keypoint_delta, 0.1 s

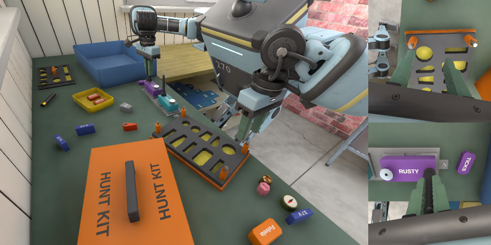R -141 323 773, 0 100 0, -73 0 69, 10. L 188 282 336, 0 100 0, -83 0 -56, 45. Base. Camera 419, 4 62 78, 100 -7 0

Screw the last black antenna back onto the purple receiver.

R499508500486500499516500496 L499500500500500499500500499 B500500500
